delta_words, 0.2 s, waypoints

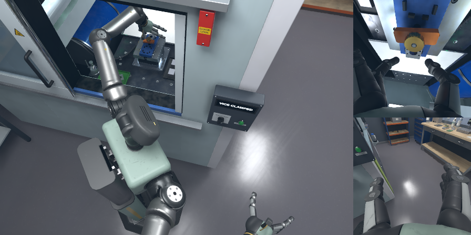R 366 985 120, 65 35 67, 74 -9 -67, 126, tips 0 -75 145, 23 74 147, 0 74 147, -23 74 147. L -171 1148 1243, 19 91 38, -96 10 25, 56, tips 0 38 145, 23 -103 129, 0 -36 146, -23 -103 129. Base. Camera 1349, 0 88 47, 100 0 0

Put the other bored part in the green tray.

R right 0 tipaway 0i500500500m500500500r500500500 L left 1 down 7 tipaway 0 close 1t500500499i500501500m500500500r500500500 B500500500
